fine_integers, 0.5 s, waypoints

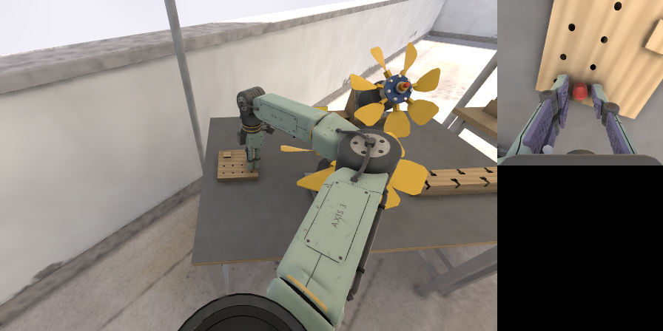R 805 -56 44, 0 0 -100, 95 32 0, 30. Base. Camera 238 -6 559, 72 -5 -69, -7 -100 0
80453,-5585,4354,-18247,-25532,17,2999,0,0,0

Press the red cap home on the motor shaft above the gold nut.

80458,-5582,4328,-18246,-25535,9,807,7,-12,-1
